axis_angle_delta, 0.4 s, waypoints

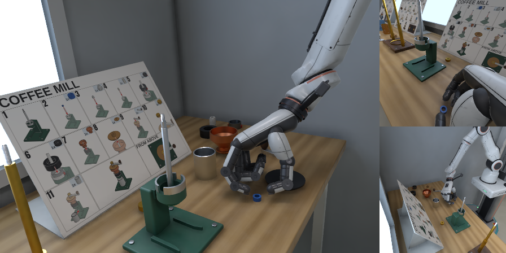R 496 71 793, -26 43 -87, 86 51 0, 17, tips 24 39 154, 24 93 156, 9 62 105, -14 57 94, -31 56 84. Base. Camera 230 577 1168, 62 -70 -35, -77 -64 -8

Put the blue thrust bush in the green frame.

position: 0.1 -0.1 -1.6; rotation: -0.43 -0.90 0.00 0.6; gripper: 1.7; thumb: 0.0 0.0 0.0; index: 0.0 0.0 0.0; middle: 0.0 0.0 0.0; ring: 0.0 0.0 0.0; little: 0.0 0.0 0.0
